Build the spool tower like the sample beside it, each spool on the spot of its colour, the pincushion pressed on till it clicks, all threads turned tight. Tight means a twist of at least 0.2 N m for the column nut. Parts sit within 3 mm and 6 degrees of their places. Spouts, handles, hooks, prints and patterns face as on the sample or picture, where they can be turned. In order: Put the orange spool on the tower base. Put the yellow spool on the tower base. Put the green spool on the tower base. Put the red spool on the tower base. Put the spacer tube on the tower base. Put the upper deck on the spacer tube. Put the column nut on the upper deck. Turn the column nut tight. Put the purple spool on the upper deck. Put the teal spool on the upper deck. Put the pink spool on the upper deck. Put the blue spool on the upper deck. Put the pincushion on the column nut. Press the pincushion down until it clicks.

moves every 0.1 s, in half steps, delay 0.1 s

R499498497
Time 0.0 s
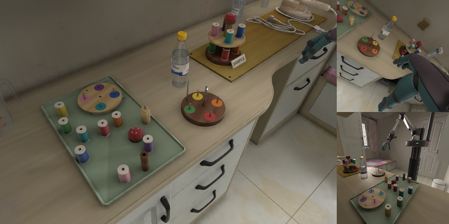C547 R595591367500600500440500580096t515488623i521606624m504606625r487607622l472604602e634465303

hold
Ri501500500r500489501l500498501
Ri502500500m501500500r500458494l502476507
R501500498m502500500r502436467l506446496
Rm502500500r503448447l507438468
Ri501500500r502475456l504462454
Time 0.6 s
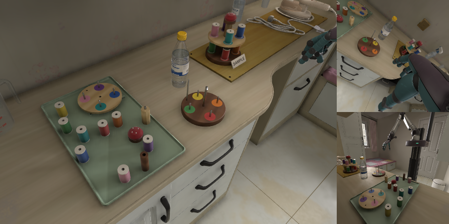C547 R595590367500600500440500580096t515488623i523605624m505606625r488564614l474578609e634465303

Rl502488462
Rl500500484
Rr500501495l501500494
R498504499l500500498
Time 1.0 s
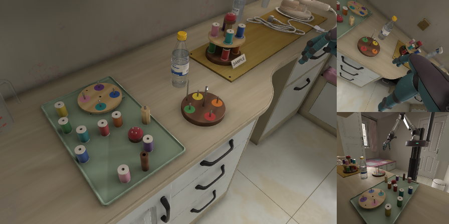C547 R595591367500600500440500580096t515488623i524605624m506606625r490539571l479539562e634465303

R498514499e500516500
R498530499e500530500
R501546498e503548499
R501560498e513564500
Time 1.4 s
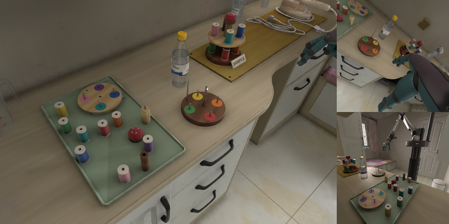C547 R595593367500600500440500580096t515488623i524605624m506606625r490540566l478539560e634467303

R501568498e518572502
R501564498e512568502
R501558498e506560500
R499554497e503556499
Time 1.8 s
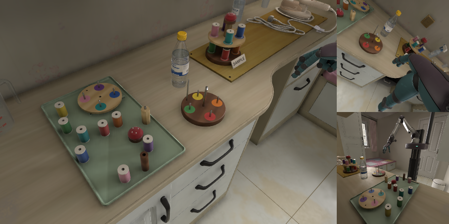C547 R595603367500600500439500580096t515488623i524605624m506606625r490540566l478539560e636478304

R499552497e498554499
R499554497e500556500
R499552497e496552501
R499552497e498552499
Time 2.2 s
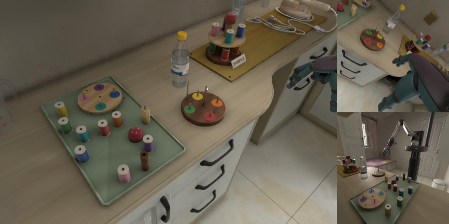C547 R595612367500600500440500580096t515488623i524605624m506606625r490540566l478539560e636487303

R501552498e496552499
R500548500e488546498
R500536500e480534497
R498520499e482520498
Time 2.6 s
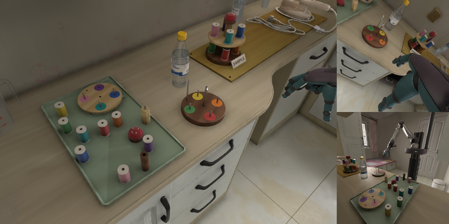C547 R595620367500600500440500580096t515488623i524605624m506606625r490540566l478539560e636495303

R499508497e490508498
hold
hold
hold
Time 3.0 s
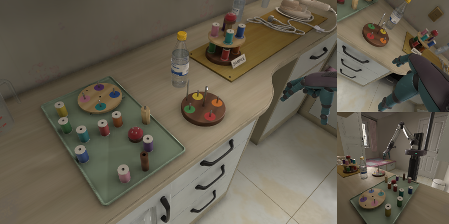C547 R595623367500600500440500580096t515488623i524605624m506606625r490540566l478539560e633497303

hold
B501500500
B507503500
B520509500
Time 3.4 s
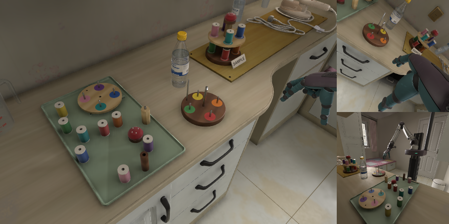C547 R595623367500600500440500580096t515488623i524605624m506606625r490540566l478539560e634498303

B534517501
B546522501
B553525501
B556526501
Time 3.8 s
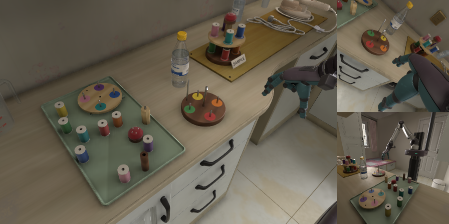C547 R580623374500600500439500580096t515488623i524605624m506606625r490540566l478539560e622498309

B554525501
B547522501
B536517501
B523511501
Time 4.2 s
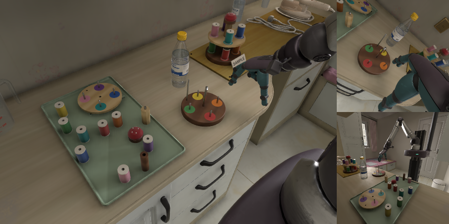C547 R558623386500600500439500579096t515488623i524605624m506606625r490540566l478539560e600498321

hold
hold
hold
hold
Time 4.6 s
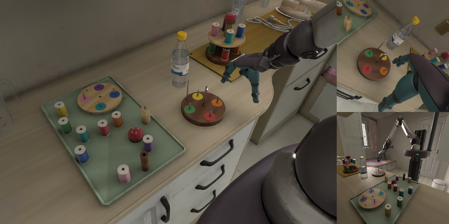C547 R555623387500600500439500579096t515488623i524605624m506606625r490540566l478539560e594497323

hold
hold
hold
hold
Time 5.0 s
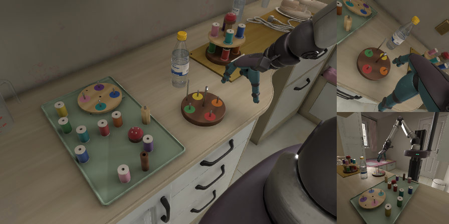C547 R555623387500600500439500579096t515488623i524605624m506606625r490540566l478539560e594498324

R486500497500502500500t500506501i500491501m500493500
R469504497500504500500t500512501i500485501m500488500
R436510493500506500500t500513501i500486501m500488500
R410512490500508500500t500513500i500489500m500488500
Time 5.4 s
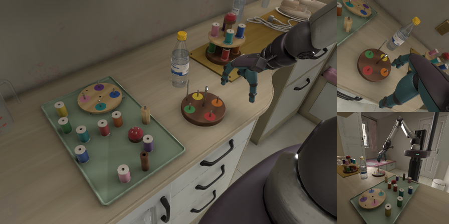C547 R552623387500600500440500580084t515496624i524593626m506598625r490540566l478539560e596499324

R386512490500512500500t500512500i500489500m500488500
R373510491502514501500t500513500i500490500m500488500
R364510492502516501500t500512500i500490500m500488500e519618586
R360514493502516501500t500504500i500495500m500495500e481604604
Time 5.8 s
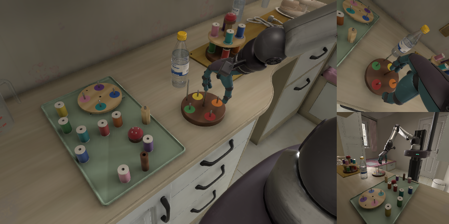C547 R534626386500600499445501583055t515511624i524581626m506583625r490540566l478539560e610516328

R359514490502516501500t500503500i500496500m500495500e448590611
R357516490502516501500t500498500i500499500m500499500e422578614
R357516488501516498500t501512499i500493499m500493499r500501498l501500499e401566611
R357516488501514498500t500503500i500500499m500498500r500501500l501500500e383558604
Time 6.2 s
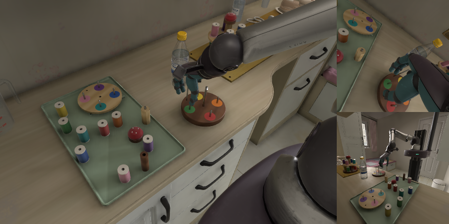C547 R512628385500600500453500588047t515515624i524576626m506577625r490540566l478539560e605531345

R359518488501514498500t501516498i499493499m500492498r500500499l500501499e372552593
R359518488502514501500t499497500i500503500m500502500r500500501l500500501e361550581
R359516488502516501500e357546569
R360516487502516501500e353544557
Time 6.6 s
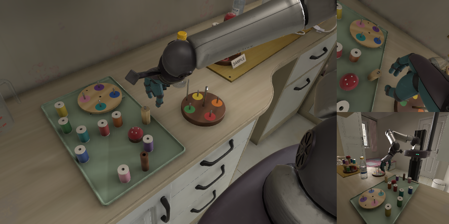C547 R489631383500600500460500592034t515524624i523572625m506573624r490540566l479539559e585540361

R366514487500514500500e361538542
R378514489500512500500e370534529
R404512490500510500500e398528518
R433508492500508500500e426520509
